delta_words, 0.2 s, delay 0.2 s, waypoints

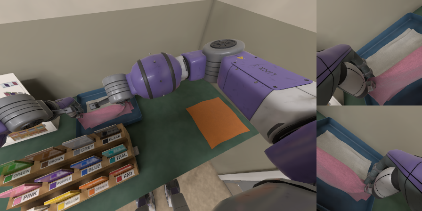R -167 409 295, 0 100 0, -41 0 91, 0, tips 15 49 122, 20 62 125, 4 63 124, -13 58 121. L -349 411 235, 0 100 0, 36 0 -93, 0, tips 17 -43 122, 22 -57 125, 4 -57 124, -12 -53 122. Base. Head -15 55. Camera 541, 0 82 57, 100 0 0

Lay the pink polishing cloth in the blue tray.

R down 18 away 1 tipnear 1t503522489i499483494m500495498r500501500 L left 3 down 17 away 7 tipaway 0t500486494i499510496m500505498r500499500 B500500500 E501500
